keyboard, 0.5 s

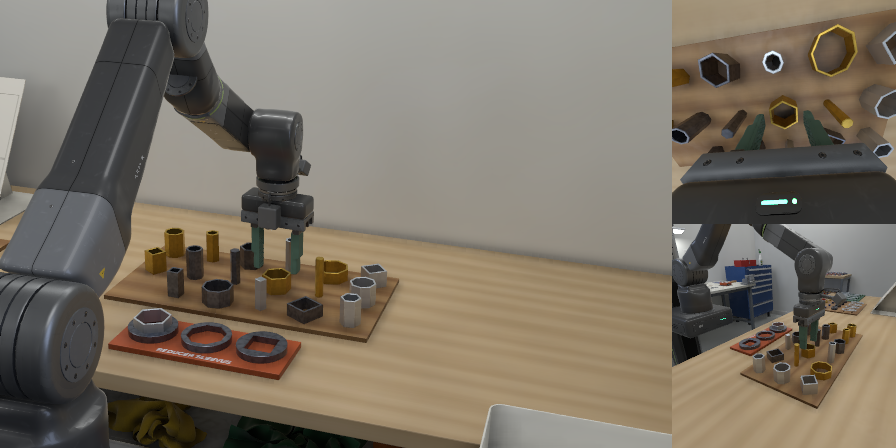R -81 618 1370, 0 100 0, 94 0 -33, 55. Base. Camera 1476, 1 37 93, 100 -3 0

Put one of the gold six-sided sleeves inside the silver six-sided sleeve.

> f20 x20
